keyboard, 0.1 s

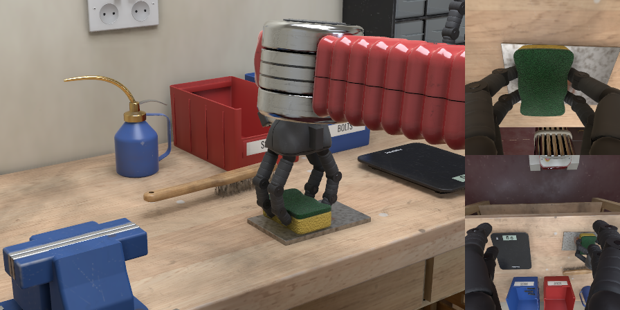R 352 176 1031, 0 100 0, -83 0 -56, 126, tips 18 -74 147, 18 74 147, -18 74 147, -18 -74 147. L 92 428 1069, 0 100 1, 84 0 54, 52, tips 18 34 146, 18 -34 147, -18 -33 147, -18 34 147. Camera 459, 0 31 95, 100 1 0

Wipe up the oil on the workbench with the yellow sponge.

L> a3 r7 s2 e2 x15
